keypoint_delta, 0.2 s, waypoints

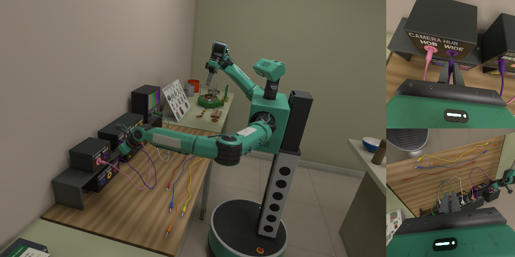R 113 332 1360, -23 93 -29, -25 -35 -91, 5. L -319 611 968, -69 71 18, 24 0 97, 12. Base. Camera 785, 3 42 91, 100 -8 0

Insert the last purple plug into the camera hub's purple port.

R500500500501502504499499496 L496500500497499490503499513 B500500500
